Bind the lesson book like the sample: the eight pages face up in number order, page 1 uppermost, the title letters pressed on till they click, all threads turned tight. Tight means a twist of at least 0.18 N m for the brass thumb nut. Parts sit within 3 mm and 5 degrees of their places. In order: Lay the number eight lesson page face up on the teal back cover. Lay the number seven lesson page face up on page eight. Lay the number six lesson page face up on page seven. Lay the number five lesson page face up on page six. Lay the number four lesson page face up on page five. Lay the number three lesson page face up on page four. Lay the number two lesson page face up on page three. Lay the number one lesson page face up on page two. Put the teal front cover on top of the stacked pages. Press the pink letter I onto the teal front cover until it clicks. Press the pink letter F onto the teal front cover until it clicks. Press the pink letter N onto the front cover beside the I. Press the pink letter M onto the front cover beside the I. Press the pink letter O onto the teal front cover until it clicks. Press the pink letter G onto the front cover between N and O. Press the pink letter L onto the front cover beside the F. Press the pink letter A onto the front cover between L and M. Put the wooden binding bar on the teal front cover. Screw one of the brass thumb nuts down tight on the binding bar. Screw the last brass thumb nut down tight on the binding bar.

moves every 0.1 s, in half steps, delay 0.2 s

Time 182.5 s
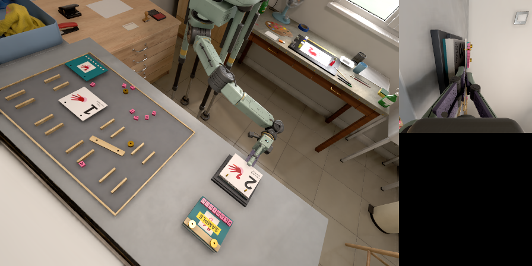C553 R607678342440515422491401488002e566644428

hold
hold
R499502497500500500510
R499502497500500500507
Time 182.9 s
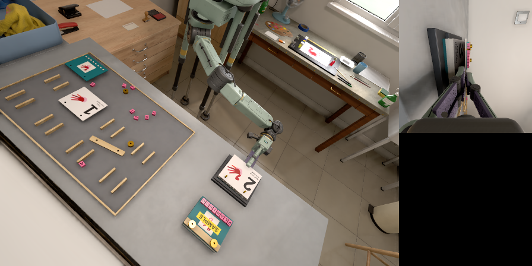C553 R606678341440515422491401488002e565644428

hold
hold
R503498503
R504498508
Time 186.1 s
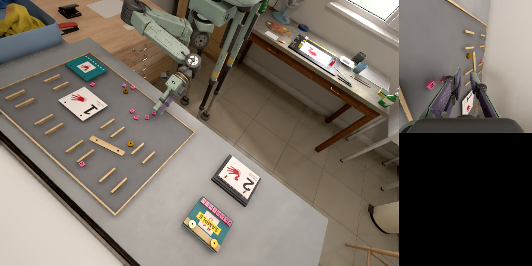C553 R495667393451556433467417455020e457624493

R397508546506500496500
R394508547508500496500
R396508548506500496500
R393508549506500496500e508514605
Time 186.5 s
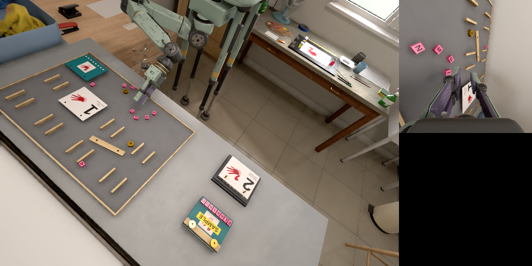C553 R471668405453561436464421450020e453627518

R399508547506500496500e513504594
R394508547506500496500
R399512545506500496500
R402518537506500496500
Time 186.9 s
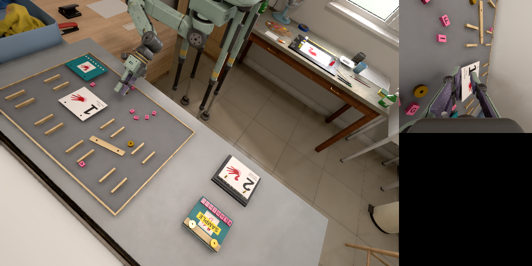C553 R452670414455565438462424448020e456630539

R423528519505500498500
R451538500
R476534489
hold
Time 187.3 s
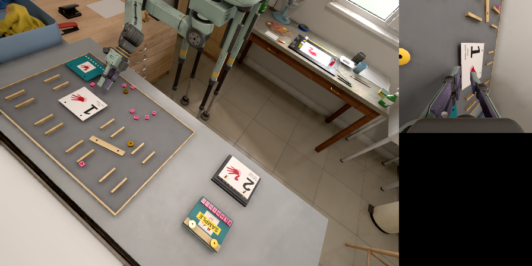C553 R435675418457568440460426445020e457635545

hold
R503500499
hold
hold
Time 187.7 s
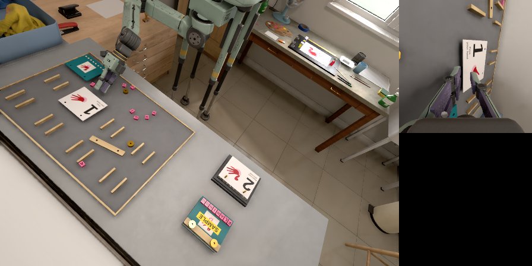C553 R435677417457567440461426445020e456636544

hold
R494508494
R488516485e495502483
R486522480
R485520482
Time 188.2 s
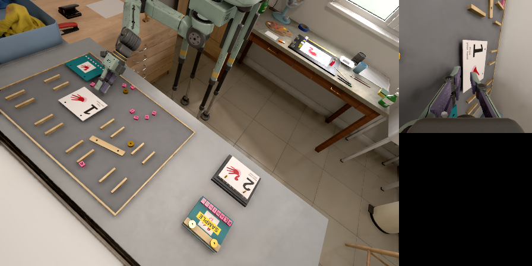C553 R434679416457568440460426445020e456636543

R487520483
R487518483
R492512487
R493506491500502500500
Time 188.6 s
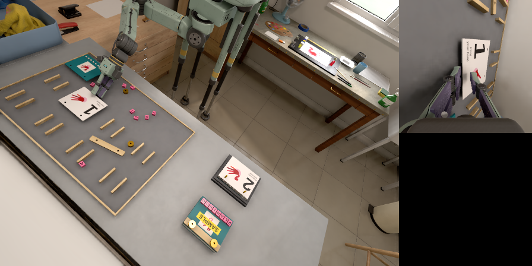C553 R431683412457568440460426445020e454639539

hold
hold
hold
R500500500500500500480
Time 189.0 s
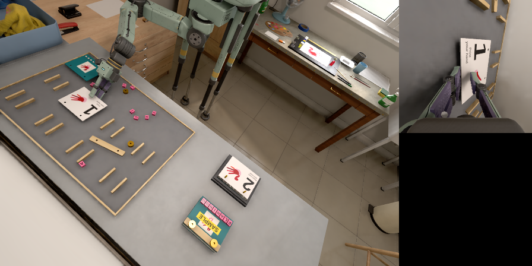C553 R430684411456568441460426446020e454640538

hold
hold
hold
hold
hold
